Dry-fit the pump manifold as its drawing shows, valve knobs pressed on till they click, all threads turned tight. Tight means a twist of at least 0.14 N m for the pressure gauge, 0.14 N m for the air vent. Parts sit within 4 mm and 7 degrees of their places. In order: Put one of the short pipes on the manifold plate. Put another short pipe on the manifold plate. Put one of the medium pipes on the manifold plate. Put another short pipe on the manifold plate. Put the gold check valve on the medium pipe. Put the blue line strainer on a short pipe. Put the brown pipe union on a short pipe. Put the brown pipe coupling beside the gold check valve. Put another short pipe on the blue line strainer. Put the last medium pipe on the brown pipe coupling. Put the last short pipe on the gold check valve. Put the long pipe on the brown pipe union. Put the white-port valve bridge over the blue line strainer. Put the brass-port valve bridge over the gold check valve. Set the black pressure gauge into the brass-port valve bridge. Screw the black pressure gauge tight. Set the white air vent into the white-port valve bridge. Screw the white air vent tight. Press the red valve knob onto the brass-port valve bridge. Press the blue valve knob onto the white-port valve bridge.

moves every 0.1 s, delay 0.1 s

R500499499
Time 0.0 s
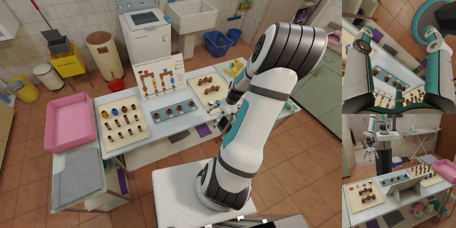C555 R578689375500600500402500480158t500410647i585472647m553573647r447573647l415472647e556545317

B502504500
B507513500
B514525500
B520536500
B525545500
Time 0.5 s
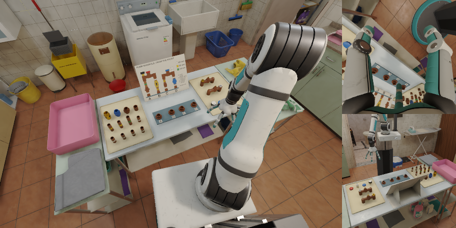C555 R577689375500600500402500480158t500410647i585472647m553573647r447573647l415472647e554545318

B528551499
B529553499
B528551500
B526546500
B521539500
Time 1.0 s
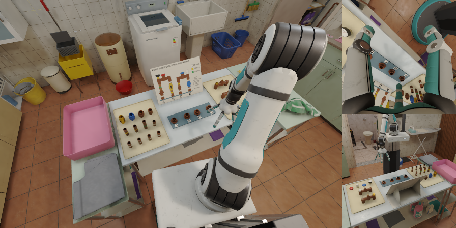C555 R579689375500600500402500480158t500410647i585472647m553573647r447573647l415472647e559545316

B516529500
B509517500
hold
hold
hold
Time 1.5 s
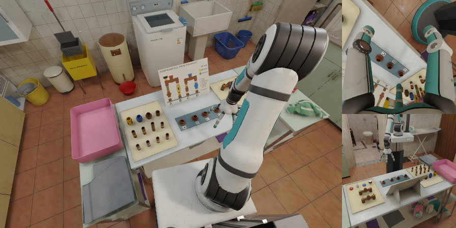C555 R579688375500600500402500480158t500410647i585472647m553573647r447573647l415472647e557545317

hold
hold
hold
hold
hold
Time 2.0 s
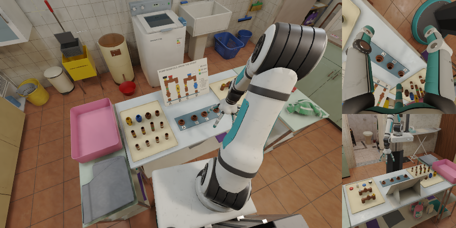C555 R578689375500600500402500480158t500410647i585472647m553573647r447573647l415472647e556545317

R490503498500502500500t500503500i497501500m498498500r502498500l503501500
R477508497500504500500t500506500i494502500m496495500r504495500l506502500
R464512495500507500500t500509500i492503500m495493500r505493500l508503500
R455515494501511500500t500510500i491503500m494492500r506492500l509503500
R451515494501513500500t500509500i490503500m494492500r506492500l510503500
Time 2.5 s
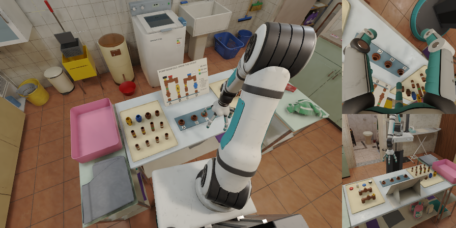C555 R564694374500600500400500491144t500420647i576475647m547565647r453565647l424475647e550546320

R450514494500513500500t500507500i490503500m494491500r506491500l510503500
R449513494500513501500t500505500i490503500m494491500r506491500l510503500
R448512493500513501500t500505500i490503500m494491500r506491500l510503500
R448511493500513501500t500506500i490504500m494491500r506491500l510503500
R448510494500513501500t500507500i490504500m494491500r507491500l510504500
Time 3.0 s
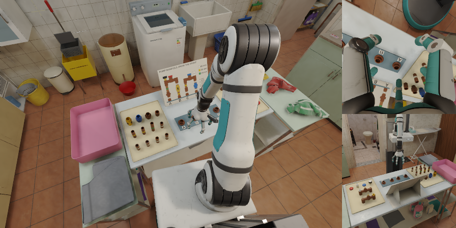C555 R539701371501600500401501513118t500429647i562479647m539553647r462553647l438480647e540547324

R449510494501514501500t500508500i489504500m493491500r507491500l511504500
R449510494501514501500t500509500i489503500m493491500r507491500l511504500
R449511494500513501500t500509500i489503500m493491500r507491500l511503500
R449514494500513501500t500509500i489503500m493491500r507491500l511503500
R452518495500513501500t500509500i489504500m493490500r507490500l511503500
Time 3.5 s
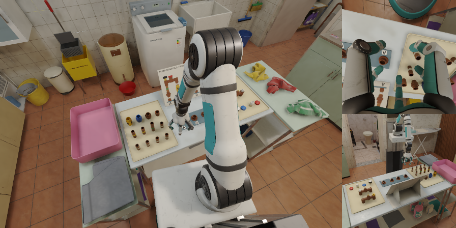C555 R510707369501600500407501538087t500443647i547485647m529539647r472539647l453485647e524551327

R457522496500512501500t500509500i489504500m493490500r507490500l511504500
R468527497500509501500t500510500i489504500m493490500r507490500l511504500
R480528497500506501500t500510500i489504500m493491500r507491500l511504500
R491522498t500511499i494502499m496495499r504495499l506502499
R498515499t500511499i495501499m497496499r503496499l505502499
